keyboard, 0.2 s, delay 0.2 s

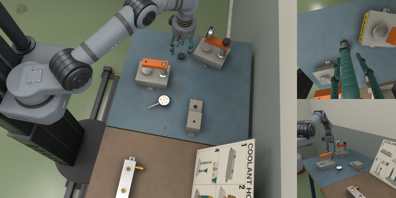R 116 1010 740, 1 100 1, 95 -1 32, 71. Base. Camera 1074, -4 90 43, 100 4 0

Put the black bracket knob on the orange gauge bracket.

> d1 f18 x19
